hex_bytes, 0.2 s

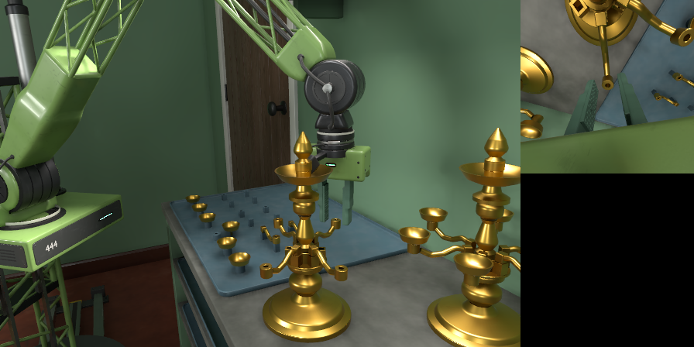R 124 277 684, 0 100 0, -88 0 48, 32. Base. Camera 1170, -1 25 97, 100 5 0

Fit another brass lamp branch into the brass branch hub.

7EF809739801800776B1C800800800
